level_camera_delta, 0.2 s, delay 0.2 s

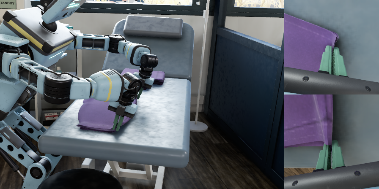R -82 618 1392, -26 96 4, 95 26 -19, 5. L 2 619 1816, -26 96 6, 95 27 -18, 4. Base. Camera 1358, 1 32 95, 100 -4 0

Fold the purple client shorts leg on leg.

R503500499500500498530 L503500499499500498532 B500500500
